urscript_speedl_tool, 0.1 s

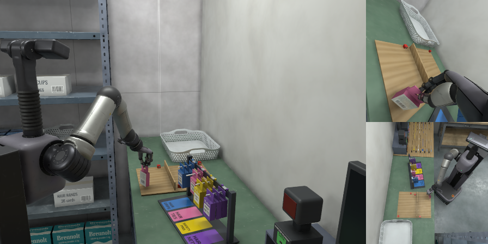R -181 586 1380, -1 100 0, 78 1 62, 0, tips 13 33 104, 21 44 105, 5 45 105, -8 34 53. Base. Camera 721, 0 26 97, 100 -1 0

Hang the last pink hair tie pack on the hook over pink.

speedl(in_tool([-0.071, 0.007, -0.054, 0.01, -0.01, -1.41]), a=5)
rq_move(255)
set_thumb([0.000, 0.000, 0.000])
set_index([0.000, 0.000, 0.000])
set_middle([0.000, 0.000, 0.000])
set_ring([0.000, 0.000, -0.016])
set_base([0.000, 0.000, 0.00])
